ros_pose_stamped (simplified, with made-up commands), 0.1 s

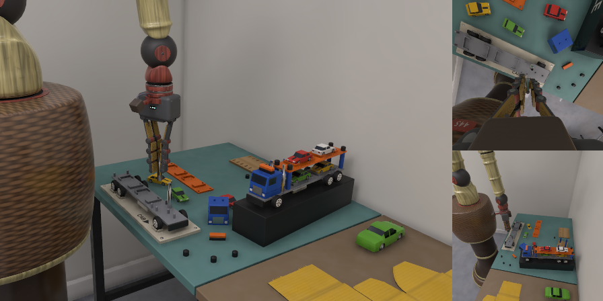R 334 -139 165, 1 0 -100, 24 -97 0, 10. Base. Camera -354 -944 573, 72 62 -33, 66 -75 4
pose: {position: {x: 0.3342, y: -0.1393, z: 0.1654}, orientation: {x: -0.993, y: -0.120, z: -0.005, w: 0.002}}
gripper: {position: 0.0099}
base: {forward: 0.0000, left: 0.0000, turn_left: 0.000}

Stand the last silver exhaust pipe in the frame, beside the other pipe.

pose: {position: {x: 0.3245, y: -0.1379, z: 0.1299}, orientation: {x: -0.989, y: -0.146, z: -0.004, w: 0.002}}
gripper: {position: 0.0000}
